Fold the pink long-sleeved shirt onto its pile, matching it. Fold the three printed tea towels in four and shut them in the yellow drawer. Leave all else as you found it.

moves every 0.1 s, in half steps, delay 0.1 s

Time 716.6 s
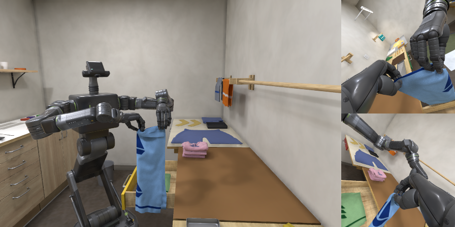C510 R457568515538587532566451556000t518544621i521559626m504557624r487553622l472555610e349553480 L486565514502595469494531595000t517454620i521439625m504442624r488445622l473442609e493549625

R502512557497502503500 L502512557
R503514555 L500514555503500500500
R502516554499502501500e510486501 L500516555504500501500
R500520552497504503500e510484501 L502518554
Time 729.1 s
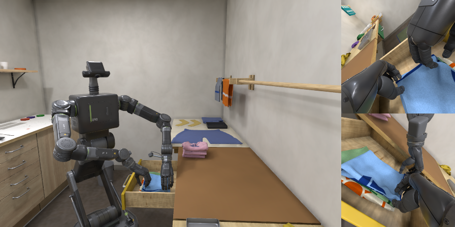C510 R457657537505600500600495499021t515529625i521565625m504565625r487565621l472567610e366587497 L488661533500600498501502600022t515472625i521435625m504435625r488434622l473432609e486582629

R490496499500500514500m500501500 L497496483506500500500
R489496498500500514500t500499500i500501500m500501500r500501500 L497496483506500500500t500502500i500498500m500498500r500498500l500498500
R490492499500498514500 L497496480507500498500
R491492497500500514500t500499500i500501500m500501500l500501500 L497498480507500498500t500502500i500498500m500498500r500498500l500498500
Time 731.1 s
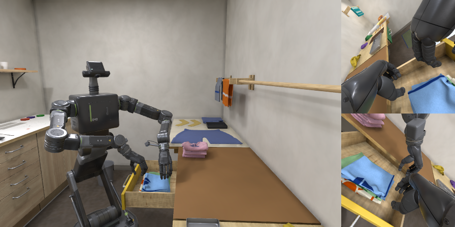C510 R452634528503600499600497499030t515524625i521570625m504570625r487570622l472572610e361572488 L487639528501600494493506600030t515476625i521431625m504430625r488430622l472428609e489575630

R481442465501500490500e457466476 L495434528492492500500
R479438461501500490500t500499500i500501500m500501500r500501500l500501500e454464476 L495432531492492500500t500501500i500499500r500499500l500499500
R478436460500500489500e454466479 L495428534492492500500
R482446467501500490500 L495442528
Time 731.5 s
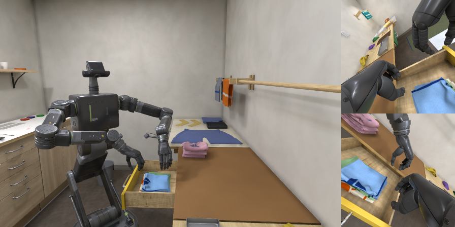C510 R449623521510599500599490499032t515524625i521570625m504570625r487571622l472573610e353566483 L486626533501599488487512598031t515476625i521430625m504430625r488429622l472427609e490571638

R490468482 L496464516496498499500
hold
L499498499500500500500
hold
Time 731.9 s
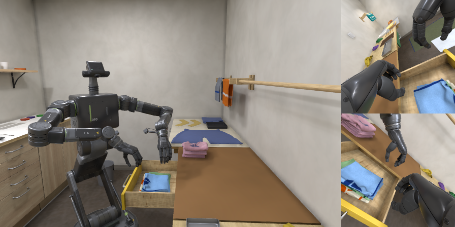C510 R448618518514599500599486499032t515523625i521571625m504571625r487571622l472573610e347563481 L486620535502599486485514598032t515477625i521429625m504430625r488429622l472427609e491568644

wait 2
R497498500
L497498503
L497498503
hold
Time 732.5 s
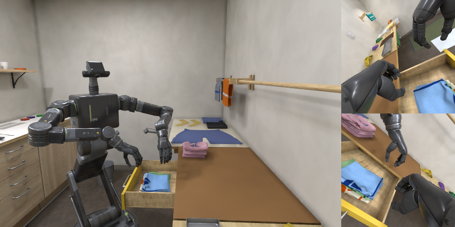C510 R448618518514599500599486499032t515523625i521571625m504571625r487571622l472573610e347562481 L486620535502599486485514598032t515477625i521429625m504430625r488429622l472427609e491568643

hold
R493496499 L495500509499498499500
R489496495499500499500t500499500 L491500516496496499500
R483494492 L487502526494492497500
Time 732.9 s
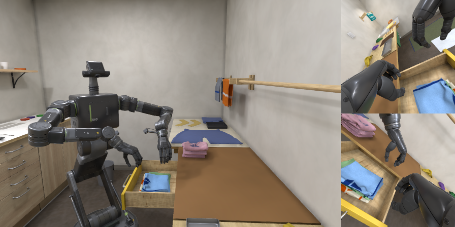C510 R447618517514599500599486499032t515523625i521571625m504571625r487571622l472573610e347562481 L486621536502599486485514598032t515477625i521429625m504430625r488429622l472427609e491568644

R480494489i500501500r500501500l500501500 L484504532493490496500
R476492488 L481508537493488496500e493506540
R471490484t500499500m500501500 L479510543493488496500
R470490483 L476510546490486496500
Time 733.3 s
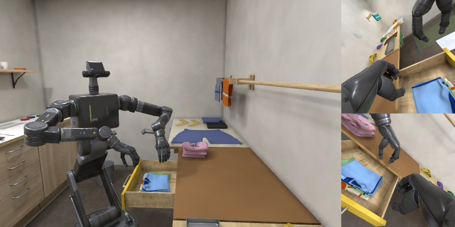C510 R444617515514599500599486499034t515523625i521571625m504571625r487572622l472574610e343562480 L483622542506598481479519596032t515477625i521429625m504430625r488429622l472427609e489570651

R468490481i500501500r500501500l500501500 L475510550489486495500
R470490483501500499500 L475510550489484495500
R468490481t500499500m500501500 L475510550490484493500
R468490481 L476510549490484493500
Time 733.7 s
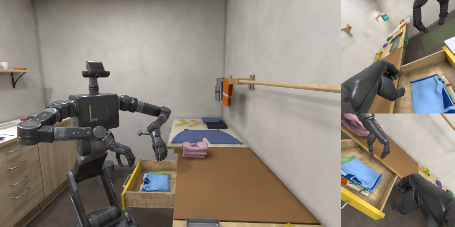C510 R438615512515599500599485499035t515522625i521572625m504572625r487573622l472574610e336560479 L479624551511596475470527592032t515477625i521429625m504430625r488429622l472427609e486572660

R467490483499500499500t500499500i500501500m500501500r500501500l500501500 L475512550490486493500
R467490483 L475512550490486496500
R468490481t500499500m500501500l500502500 L475512550490486496500
R468490481501502499500 L476510549489484495500
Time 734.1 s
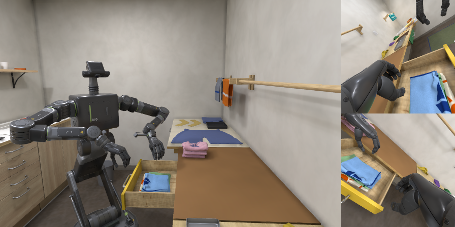C510 R432613508516599499599484499037t515521625i521573625m504573625r487574622l472575610e329559479 L474626560517594470463534586032t515477625i521429625m504430625r488429622l472427609e482574669

R468492481t500499500i500501500r500501500e463484501 L476510549489484495500
R468492481 L476510549490484493500
R468490481t501499500m500501500 L476512549490486493500
R468490481 L476512549490486493500
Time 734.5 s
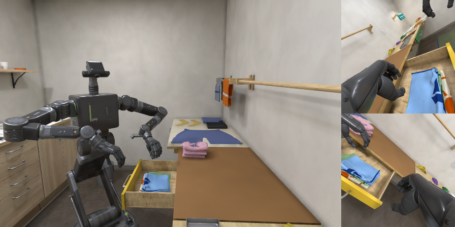C510 R426612505516599500599484498039t514520625i521574625m504574625r487575622l472577610e322556479 L470628570524591465455542579032t515477625i521429625m504430625r488429622l472427609e478575676

R468490481t500499500i500501500r500501500l501501500 L476512549490486496500
R468490481t500499500 L476512549490484496500
R470492480499500499500t500499500m500501500 L476512549490484496500e485504519
R471492481t500499500 L477512547490484493500e486506515
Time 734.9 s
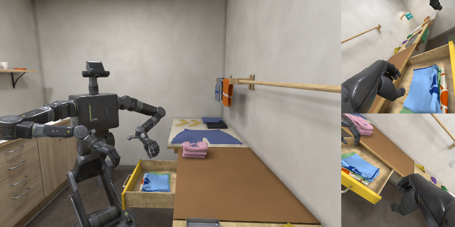C510 R420610501516599500599484498040t515519625i521575625m504575625r487575622l473577610e315554480 L466630579530587462449549571032t515477625i521429625m504430625r488429622l472427609e474576682

R473492482 L479510543490486493500
R474492484 L480510539491488495500
R480494486t500499500i500501500r500501500l500501500 L483508533493490496500
R483494489501500499500 L488506527494492497500
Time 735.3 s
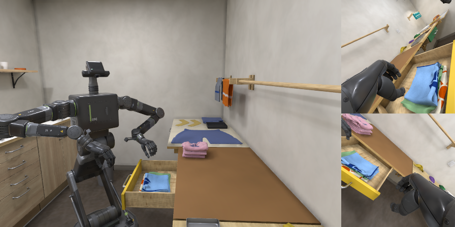C510 R415609498517599499599483498042t515519625i521575625m503575626r487576622l473578610e308552481 L462632587537583459445555563032t515477625i521429625m504430625r488429622l472427609e471577685

R487496490 L491506522496494499500
hold
L497500503500498500500
hold
